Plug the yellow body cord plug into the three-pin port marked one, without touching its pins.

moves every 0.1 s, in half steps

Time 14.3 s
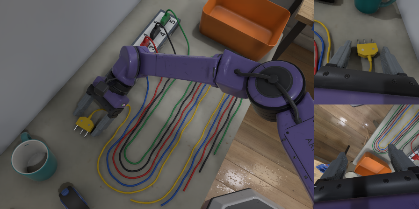C563 R605590334500600500403500474094e686536312 L469674316444563446430500572064e563600307

hold
L500500500500500500496
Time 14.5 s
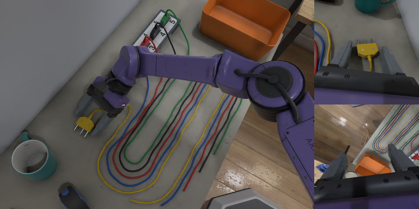C563 R605590334500600500403500474094e686536312 L469674316444563446430500572064e563600307

hold
L500500500500500500496
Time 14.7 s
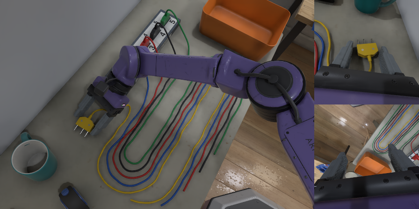C563 R605590334500600500403500474094e686536312 L469674316444563446430500572056e563600307

hold
L500500500500500500496
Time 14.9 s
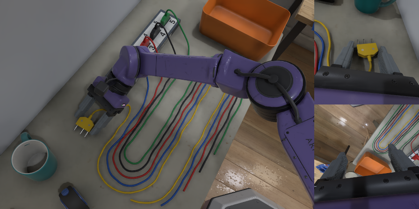C563 R605590334500600500403500474094e686536312 L469674316444563446430500572052e563600307

hold
L500500500500500500496
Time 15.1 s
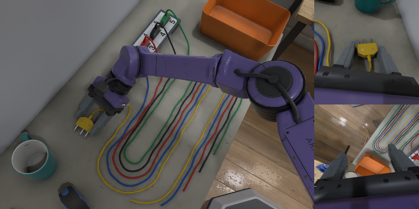C563 R605590334500600500403500474094e686536312 L469674316444563446430500572048e563600307

hold
L500500500500500500496
